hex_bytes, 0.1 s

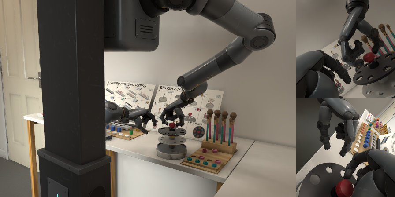R 117 315 1106, 1 100 1, -82 1 57, 21, tips 17 21 107, 26 72 109, 6 44 75, -13 40 66. L 10 324 1109, 51 81 30, -60 58 -54, 21, tips 17 -21 123, 26 -72 124, 6 -44 75, -13 -40 67. Base. Camera 1250, 0 17 99, 100 -1 0

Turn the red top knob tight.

7F17FF80A7F97EC61CC9C800800800800800800800800800800800800800800800800800800C82800800800800800800800800800800800800800800800
